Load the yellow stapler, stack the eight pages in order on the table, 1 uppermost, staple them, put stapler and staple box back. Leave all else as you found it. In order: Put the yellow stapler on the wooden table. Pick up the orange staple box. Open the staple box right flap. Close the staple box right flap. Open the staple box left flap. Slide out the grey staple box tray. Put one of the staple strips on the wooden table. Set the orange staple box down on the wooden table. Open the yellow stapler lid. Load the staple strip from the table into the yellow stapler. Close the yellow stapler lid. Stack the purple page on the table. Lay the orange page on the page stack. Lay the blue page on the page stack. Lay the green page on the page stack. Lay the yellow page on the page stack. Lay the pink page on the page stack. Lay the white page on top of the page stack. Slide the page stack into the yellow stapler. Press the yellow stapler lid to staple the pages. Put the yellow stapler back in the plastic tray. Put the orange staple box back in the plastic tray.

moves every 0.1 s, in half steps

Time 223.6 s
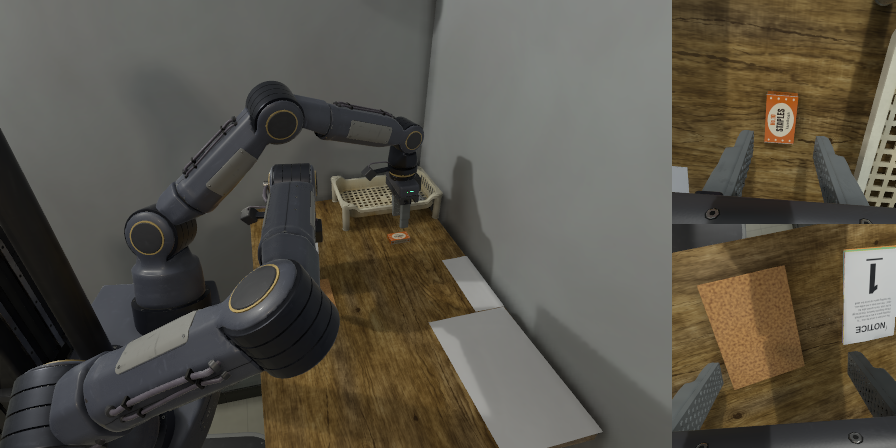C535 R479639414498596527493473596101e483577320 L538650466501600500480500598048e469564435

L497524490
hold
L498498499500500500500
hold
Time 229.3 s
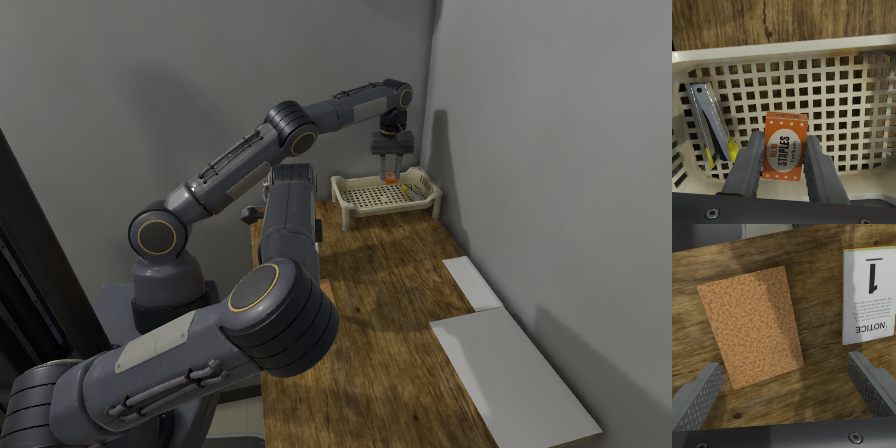C535 R479639414498596527493472596101e483577320 L535637502499600500400499498031e474580453

L496570507501476498500
L497558497502488499500e515518488
L499538496
L498526499500498500500
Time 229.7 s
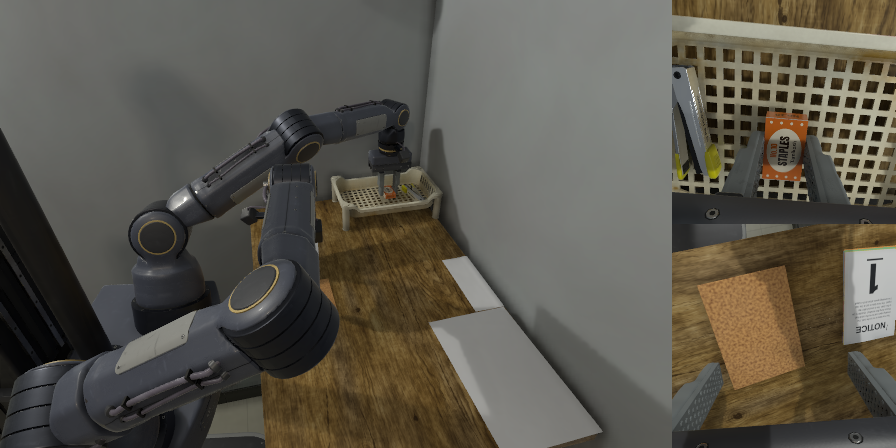C535 R479639414497596527493473596101e483577320 L535651505500600500402500481031e477584452

L498522499
L498512499
hold
hold
L497498497500500500518
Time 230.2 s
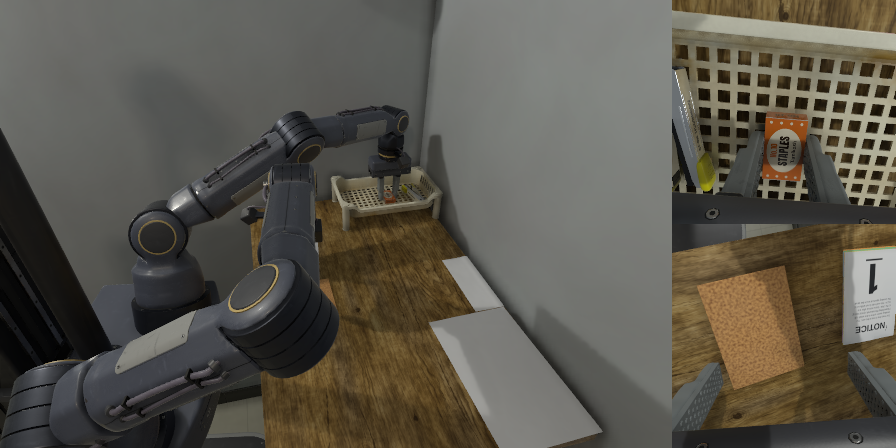C535 R479639414498596527493472596101e483577320 L535655505500600500402500481031e477585452

hold
hold
hold
hold
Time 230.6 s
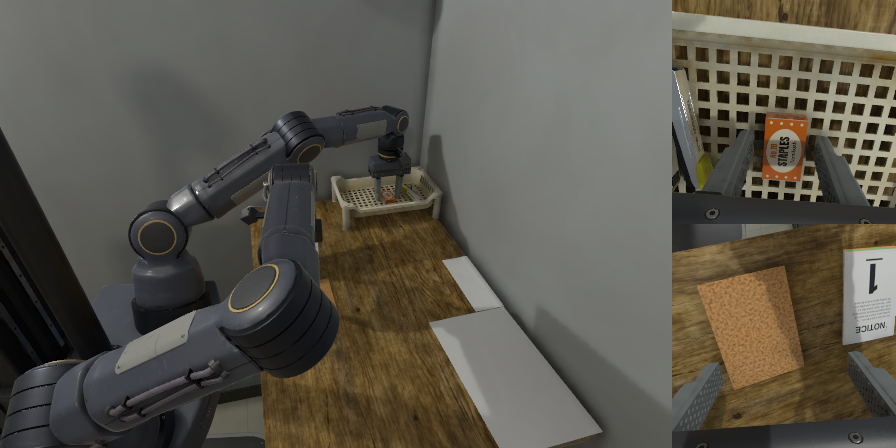C535 R479639414497596527493473596101e483577320 L535655505500600500402500481049e477585452

hold
L498492499
L498470499
L497442497
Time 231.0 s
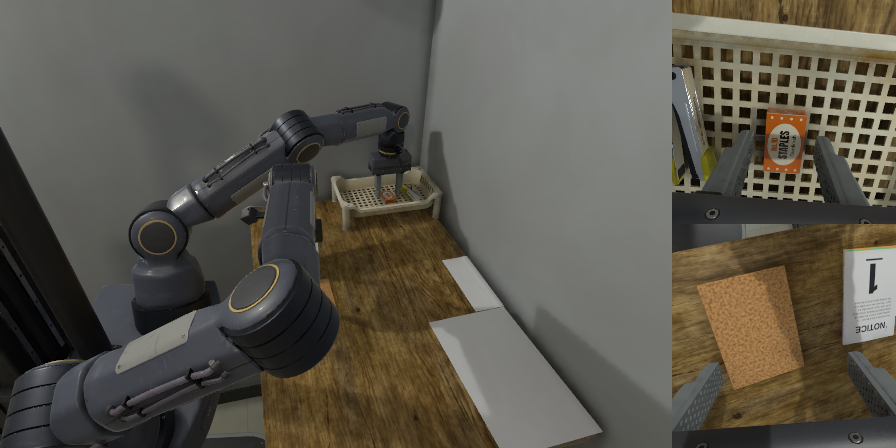C535 R479639414497596527493473596101e483577320 L535652505499600500402499481049e477584452

L495418491
L492404479
L486400462
L480412449
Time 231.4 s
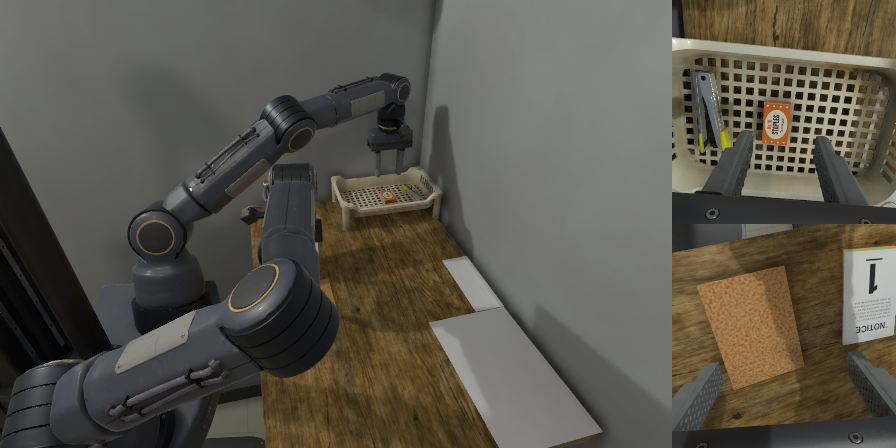C535 R479639414497596527493473596101e483577320 L533631499500600500402500481049e473576450

L481430451
L486450462
L492474479
L495492491
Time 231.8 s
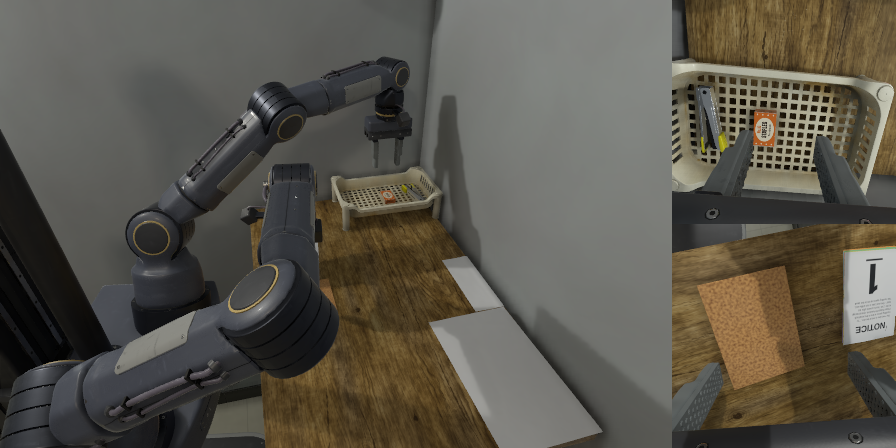C535 R479639414497596527493473596101e483577320 L531622493500600500402500481049e469568444

hold
hold
hold
L498498499
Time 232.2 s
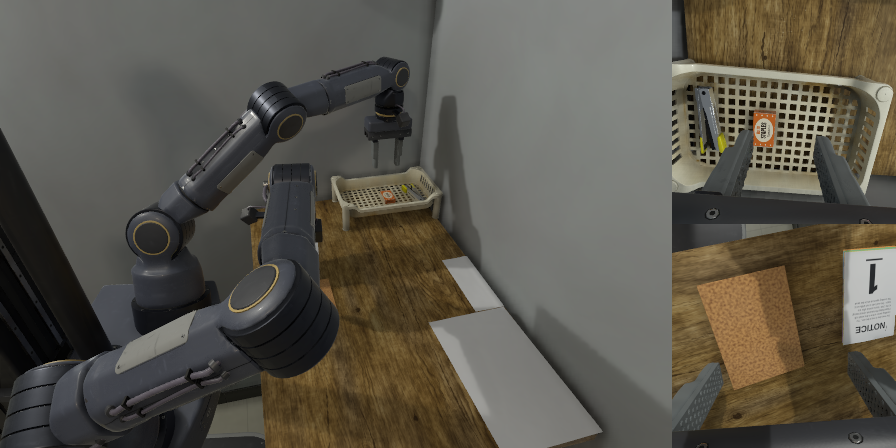C535 R479639414497596527493473596101e483577320 L531622493500600500402500481049e469567444

hold
hold
hold
hold
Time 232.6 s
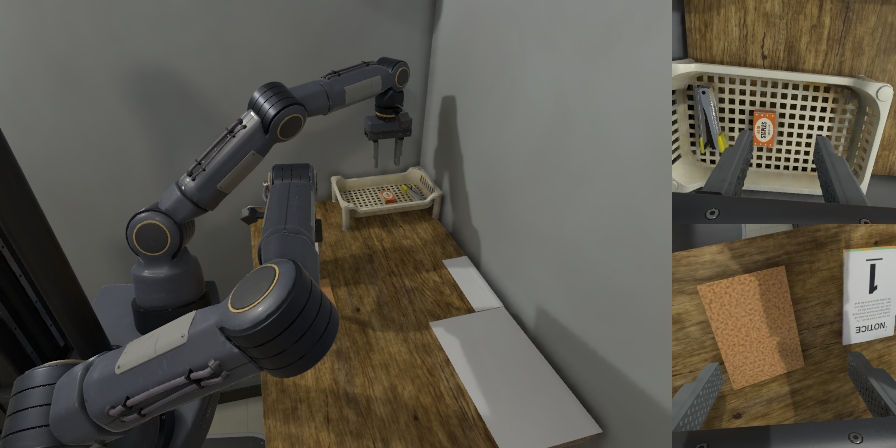C535 R479639414497596527493473596101e483577320 L531622493500600500402500481049e469567444

done
